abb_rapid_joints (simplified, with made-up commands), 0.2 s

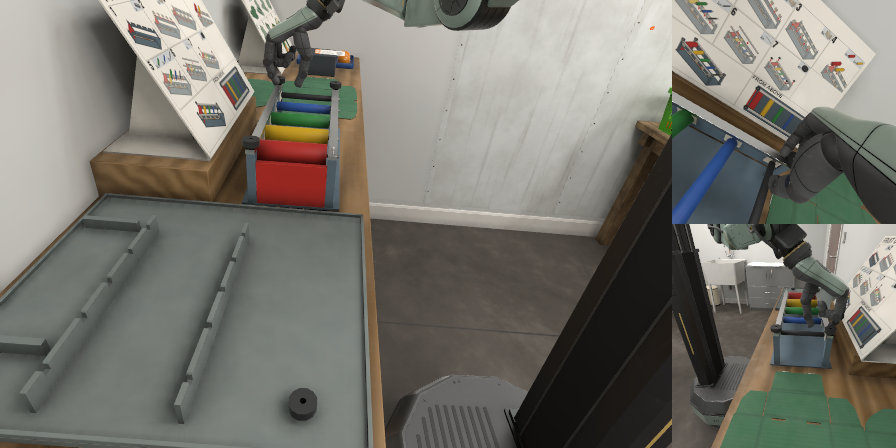R joints 54 42 55 28 -73 -50, 584 -513 995, 0 0 -100, 99 -11 0, 21, tips 20 28 148, 21 82 149, 8 53 90, -13 49 79. Torso joints 781. Base. Camera 486 516 1268, -4 -83 -55, -100 0 8
MoveAbsJ [53.8,42.1,55.0,27.6,-72.5,-49.9], v10, fine, tool0;
g_MoveTo 20.6;
Set_thumb [19.6,27.6,148.5];
Set_index [20.6,81.8,149.4];
Set_middle [7.8,52.7,89.7];
Set_ring [-13.4,48.6,79.2];
Set_torso [781.1];
Set_base [0.0,0.0,0.0];

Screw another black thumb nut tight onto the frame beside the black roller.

MoveAbsJ [53.8,46.4,46.9,28.3,-68.9,-51.8], v200, fine, tool0;
g_MoveTo 21.9;
Set_thumb [18.9,28.1,148.5];
Set_index [20.0,84.6,149.5];
Set_middle [7.4,52.8,89.8];
Set_ring [-13.4,48.9,78.8];
Set_base [-0.1,0.0,0.0];
